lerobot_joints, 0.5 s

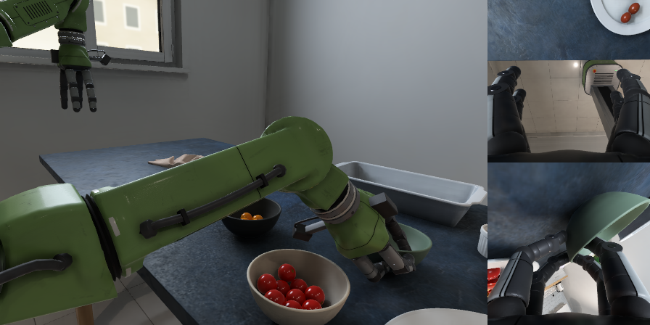R joints 4 11 30 60 147 64 134, 734 -295 949, 70 -26 -66, 67 56 49, 0, tips 18 -7 145, 18 7 145, -18 10 146, -18 -4 145. L joints 31 18 87 12 106 164 164, 503 446 1134, -2 -2 -100, -3 -100 2, 126, tips 18 74 147, 18 -74 147, -18 -74 147, -18 74 147. Torso joints 779. Camera 299 -437 1189, 65 72 -24, 75 -67 3
{"right_j1.pos": 3.8, "right_j2.pos": 11.1, "right_j3.pos": 29.7, "right_j4.pos": 60.0, "right_j5.pos": 147.5, "right_j6.pos": 63.6, "right_j7.pos": 133.8, "right_grip.pos": 0, "right_thumb_x.pos": 18.3, "right_thumb_y.pos": -7.0, "right_thumb_z.pos": 145.4, "right_index_x.pos": 18.4, "right_index_y.pos": 6.6, "right_index_z.pos": 145.3, "right_middle_x.pos": -18.4, "right_middle_y.pos": 9.9, "right_middle_z.pos": 145.7, "right_ring_x.pos": -18.4, "right_ring_y.pos": -4.3, "right_ring_z.pos": 145.2, "left_j1.pos": 30.9, "left_j2.pos": 17.8, "left_j3.pos": 86.8, "left_j4.pos": 12.2, "left_j5.pos": 106.3, "left_j6.pos": 163.9, "left_j7.pos": 163.5, "left_grip.pos": 100, "left_thumb_x.pos": 18.4, "left_thumb_y.pos": 74.0, "left_thumb_z.pos": 146.6, "left_index_x.pos": 18.4, "left_index_y.pos": -74.1, "left_index_z.pos": 146.5, "left_middle_x.pos": -18.4, "left_middle_y.pos": -74.1, "left_middle_z.pos": 146.5, "left_ring_x.pos": -18.4, "left_ring_y.pos": 74.1, "left_ring_z.pos": 146.5, "t1.pos": 779.0}

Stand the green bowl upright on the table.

{"right_j1.pos": 4.0, "right_j2.pos": 11.4, "right_j3.pos": 28.5, "right_j4.pos": 59.1, "right_j5.pos": 148.4, "right_j6.pos": 61.6, "right_j7.pos": 134.1, "right_grip.pos": 0, "right_thumb_x.pos": 18.3, "right_thumb_y.pos": -7.9, "right_thumb_z.pos": 145.4, "right_index_x.pos": 18.4, "right_index_y.pos": 8.3, "right_index_z.pos": 145.6, "right_middle_x.pos": -18.4, "right_middle_y.pos": 11.5, "right_middle_z.pos": 145.9, "right_ring_x.pos": -18.4, "right_ring_y.pos": -5.8, "right_ring_z.pos": 145.4, "left_j1.pos": 30.9, "left_j2.pos": 18.0, "left_j3.pos": 86.5, "left_j4.pos": 12.2, "left_j5.pos": 106.3, "left_j6.pos": 163.8, "left_j7.pos": 163.6, "left_grip.pos": 100, "left_thumb_x.pos": 18.4, "left_thumb_y.pos": 74.0, "left_thumb_z.pos": 146.6, "left_index_x.pos": 18.4, "left_index_y.pos": -74.1, "left_index_z.pos": 146.5, "left_middle_x.pos": -18.4, "left_middle_y.pos": -74.1, "left_middle_z.pos": 146.5, "left_ring_x.pos": -18.4, "left_ring_y.pos": 74.1, "left_ring_z.pos": 146.5, "t1.pos": 779.0}
